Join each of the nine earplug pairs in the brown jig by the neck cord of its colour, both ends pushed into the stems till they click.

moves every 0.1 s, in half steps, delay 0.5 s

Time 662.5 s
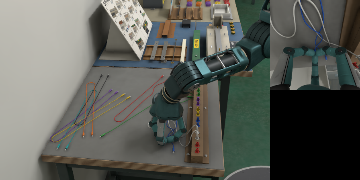C533 R514674434492597479562489422002t500490636i509505636m494503635e588605461

Rt500505497
Rt500502498i497498497m500500498
Rt500497500i502501499m495503501
Rt500495500i504502500m492504501
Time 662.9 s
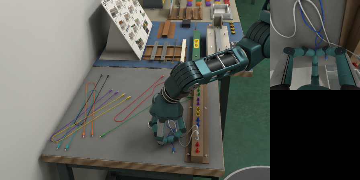C533 R514674434492597479562489422001t500490636i509505636m495503635e588605461

Rt500495501i505503501m493504502
hold
Rt500498501i503502501
Rt500498500
R500502502
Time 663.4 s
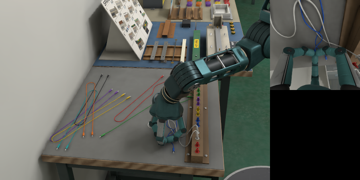C533 R514674434492597479562489422003t500489636i509505636m493504635e588605461

R503504506
R503504508t500504500i497498500m504498500
R503504506
Rt500504501i497498501m504497500
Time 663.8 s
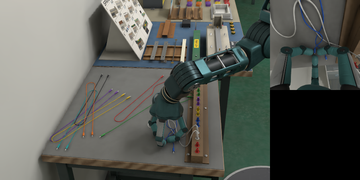C533 R514674434492597479562489422014t500485636i513508636m487508636e588605461

Rt500504501i497498501m504497500
Rt500504501i496498501m505497500
Rt500498500i501500500
Rm505497500
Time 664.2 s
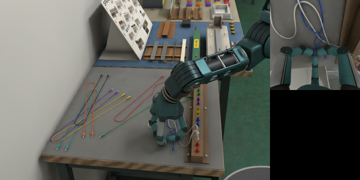C533 R514674435492597479562489422011t500486636i512507636m488507637e589606462

Rt500503498i497498498m502499498
Rt500506498i494497497m504498497
Rm503498497
Rt500504498i495497497m504498497
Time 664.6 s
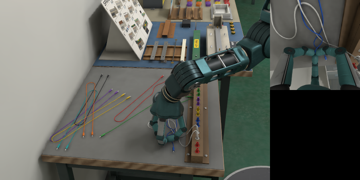C533 R514674435491597479562489422004t500490637i510505637m492505637e589606462

Rt500505497i494497496m504497497
Ri493496496
Rt500506497i493496495m506497496
hold
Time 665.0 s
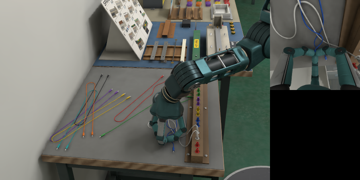C533 R514674435491597479562489423002t500490636i509505636m494504636e589606462

hold
R500492502
R502480502
R500466500m505497496
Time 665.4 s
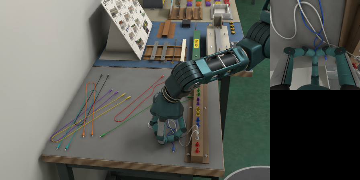C533 R514674435491597479562489422001t500490636i509505636m494503635e589606462

R500462500t500504497i494497496m504498497
R500474500
hold
hold
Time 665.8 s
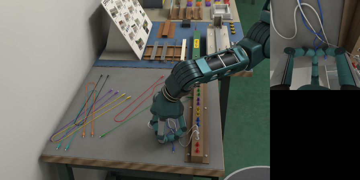C533 R514673435492597479562489422001t500491637i509505637m494503636e589606462

hold
hold
R500492500e500492500
R500476500e500476500
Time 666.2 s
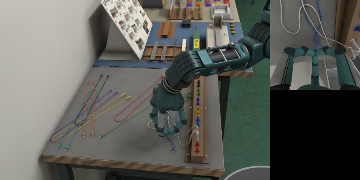C533 R514667435492597479562489422001t500491637i509505637m494503636e590606462

R500460500e500462500
R500450500e500458500
R500450500e500460500
R500458500e500462500
R500464500e500462500
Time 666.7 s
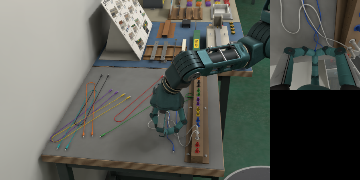C533 R514666435492597479562489422001t500491637i509505637m494503636e590606462

R500464500e500460500
R500472500e500460500
R500486500e500474500
hold
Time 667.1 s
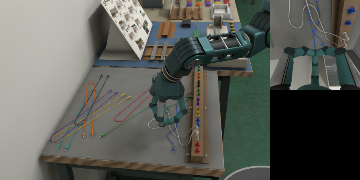C533 R514656435492597479562489423001t500491637i509505637m494503636e590597462

hold
R495498495492518503500
R492498489483538507500
R489498482471558507500
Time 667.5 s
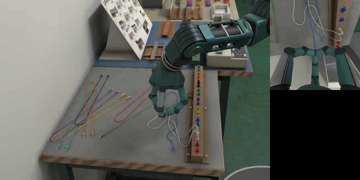C533 R514649435492597479562489422001t500491637i509505637m494503636e590589462

R486496476462574504500
R482496479456586501500
R481498485453592498500t500505497
R485502494456596493500i493496495m505497496
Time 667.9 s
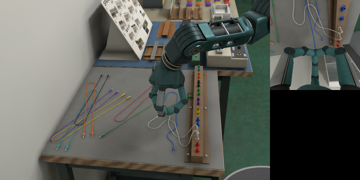C533 R514648435491597478561488422001t500491637i509505637m494503636e590588462

R488502504460596490500t500506496m506497495
R495504517465598488500i492496494
R501506528469600485500
R512508533473600482500
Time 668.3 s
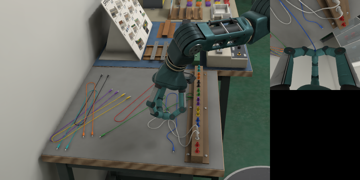C533 R510647430470588463512465407001t500491637i509505637m494503636e590588463

R524510536476598478500
R537512540481598473500
R549512540487600468500
R561510538492600463500
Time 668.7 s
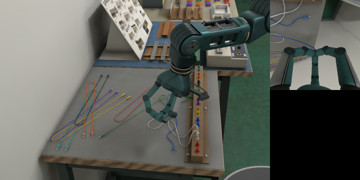C533 R507648431448579468448441438001t500491637i509505637m494503635e589588464

R572508533497598460500
R585506524501596457500
R592504519507592454500
R594502515511584454500
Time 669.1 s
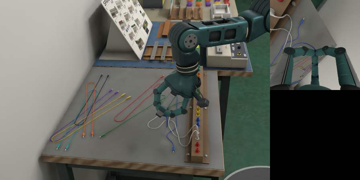C533 R511650438445583491417445494001t500491637i509505637m494503635e590588465

R587502510515574457500
R564510506515554467500
R539518504509532480500
R516514501505514491500
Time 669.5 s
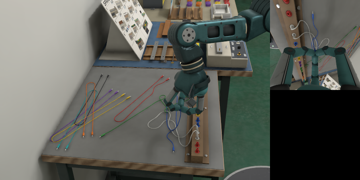C533 R529652447481596520429472565001t500491637i509505637m494503635e591588467

R504504501
hold
hold
R482508511
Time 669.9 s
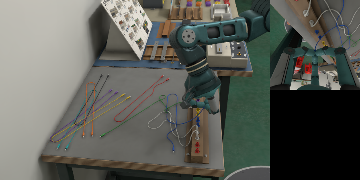C533 R548653449524593529466480592001t500491637i509505637m494503635e591589468

R465520520
R466532518
R477540510
R488534504500500502500
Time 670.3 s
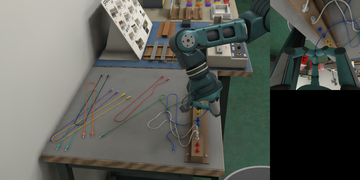C533 R550655449529591529471480594001t500491637i509505637m494503635e591589468

R498522500
R502516500
R502512500
R502514500
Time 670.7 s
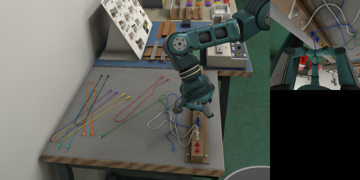C533 R545659453529591529471480594001t500491637i509505637m494503635e585587468

R500516500
R498516498
R497514496
R497510494
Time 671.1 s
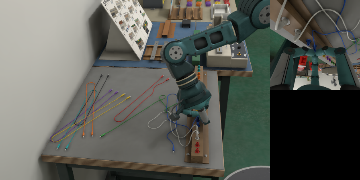C533 R544665453529591529471479593001t500491636i509505636m494503635e582585467

R494508491
R490506489t500505498i493496496
R488506488
hold
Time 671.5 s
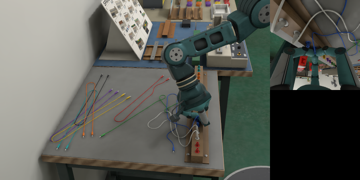C533 R544666453528592529471480594000t500491635i509505635m495503635e581585467

hold
hold
R495502495t500506496i490494494m508496494
R500496498t500511492i484491488m513492488
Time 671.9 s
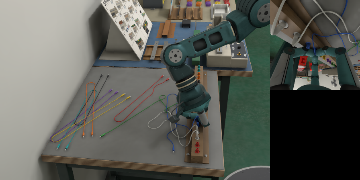C533 R544667453529591529471480594000t500491635i509505635m495503635e580584466

R502488500t500515489i480488482m518490483
R504480501500500500500
R505468503500502502500t500514490i481489484m516491485
R504462501499506506500t500511492i485491488m512493489
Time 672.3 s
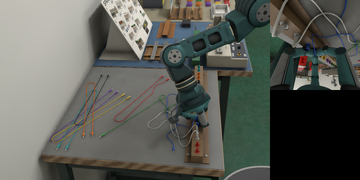C533 R543667453529591529471480594001t500492635i509505636m494503635e580584466

R502474500496522523500
R502488498490538540500t500512490i483490485m514492486
R504496497484546547500t500514489i481489483m516491484
R504500497482550548500t500515488i480488481m517490482
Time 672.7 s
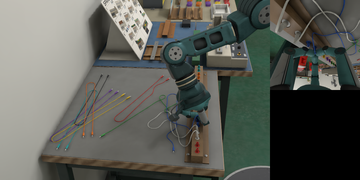C533 R543664453528592529471480594000t500491636i509505636m495503635e583586467

R503502495477550546500
R503502495475548545500
R502500498478540536500
R500500500482530525500
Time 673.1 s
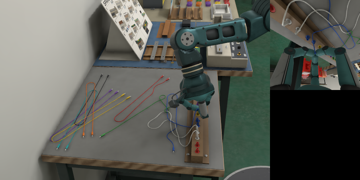C533 R543659452516596521490480597000t500491636i509505636m495503635e596590471

R500502500490516514500t500514489i481489483m516491484
Rt500512490i483490485m514492486
Rt500511492i485491487m512493488
hold
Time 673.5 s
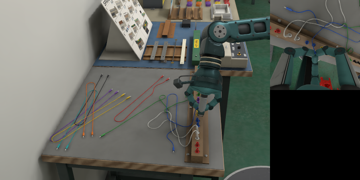C533 R543659451487599504530500595000t500491636i509505636m495503635e621593476

hold
R500500500
R500490500500498498500
R500470500502496498500
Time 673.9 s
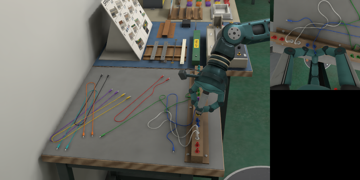C533 R543659451476597499543512590000t500491636i509505636m495503635e629592477

R498466500510484486500
R498478500523464468500
R494488503531448454500t500512491i483490485m514492486
R494496503529438444500t500514489i481489483m516491484
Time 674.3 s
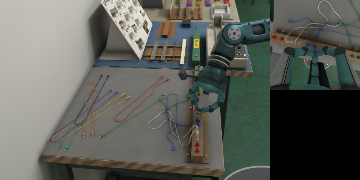C533 R543659451476597499542512590000t500491636i509505636m495503635e629592477

R494502503525440441500t500515488i480488481m517490482
R494506503519446442500
R498512502511460456500
R500522502504480475500
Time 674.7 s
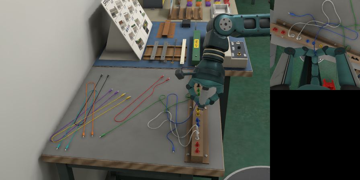C533 R543653451490599507525496597000t500491636i509505636m495503635e621593476

R502524502500492490500t500514489i481489482m516491484
R502512502500498498500t500511492i485491487m512493489
R500502500i485491487
Ri485491487
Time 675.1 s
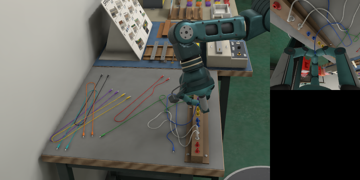C533 R543654452524594526478479595000t500491636i509505636m495503635e593589470

Ri485491487m512493488
Ri485491487
R500498500
R500484500
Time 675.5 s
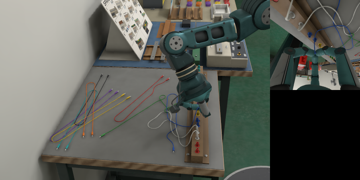C533 R544658453529591529471480593000t500491636i509505636m495503635e584586468

R500474498
R500494498
R500522500
R500522500
R500508500
Ri485490487
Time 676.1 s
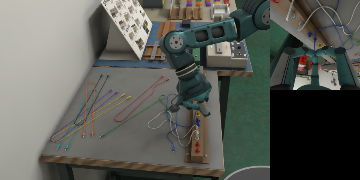C533 R544656453529591529471480594000t500491636i509505636m495503635e585586468

hold
R500502500t500510493i486491488m511494490
R498518500t500508494i488492490m509495492
R498534498500500502500t500507495i490493492m507496493
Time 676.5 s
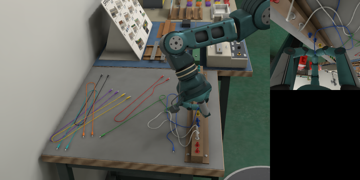C533 R544658452529591529471480594000t500491636i509505636m495503635e584586467

R498532498t500506496i491494493m506497494
R500522500i492494494m505497495
R500514500t500505497i493495494m504497496
R502512500i493495495
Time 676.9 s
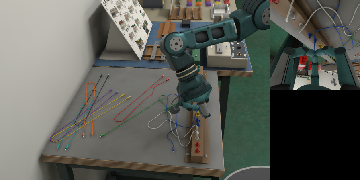C533 R544658452529591529471480594000t500491636i509505636m495503636e584586468

R500512500i494495495
R500512500t500504498i494495496m503498497
R500512500t500505497i493495495
R498512498i493495495m504497496
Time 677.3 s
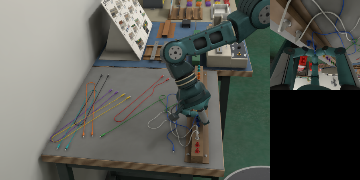C533 R543665452528591529471479593000t500491636i509505636m495503636e582585467

R495510495i492494495m505497496
R493508493i493494495
R490508491t500505498i493495495m505497497
R488506488i493495495
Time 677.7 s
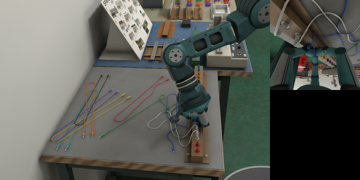C533 R543666452528592529471479593000t500491636i509505636m495503635e581585467

hold
hold
R493502495t500507496i491495494m508495494
R498496498t500511492i485491488m514492488
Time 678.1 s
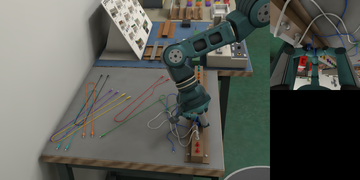C533 R543667452528591529471479594000t500491635i509505635m494503635e580584466

R498488500t500515488i480489483m518490483
R500480502i480488482
R503468504500502502500t500513490i481489484m516491485
R502460502499508506500t500510493i485491488m512493489
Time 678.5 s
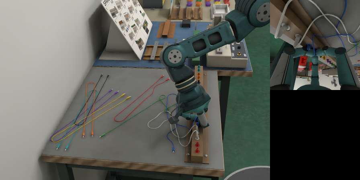C533 R543667452528591529471479594001t500491636i509505635m494504635e579584466

R504472499496524523500t500511492i484491487m513492488
R504490497490538540500t500513490i482490484m515492485
R506498497486546549500t500514489i480489482m516491483
R506498499482550550500t500515488i480488481m517490482
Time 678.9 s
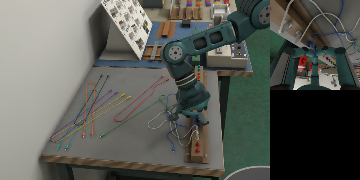C533 R543663452528592529471479594000t500492636i509505636m495503635e582585467

R506500499477550546500
R504502497475548543500
R502502498477540534500
R500502500482528525500
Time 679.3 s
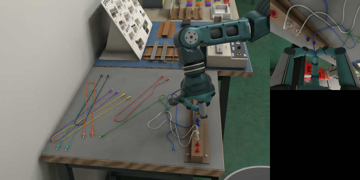C533 R543659451512597519496481598000t500492636i509505636m495503635e596590471

R500502500490514514500t500513490i481489483m516491484
Rt500512491i483490485m514492486
Rt500510493i484491487m512493489
R500500500500500500500
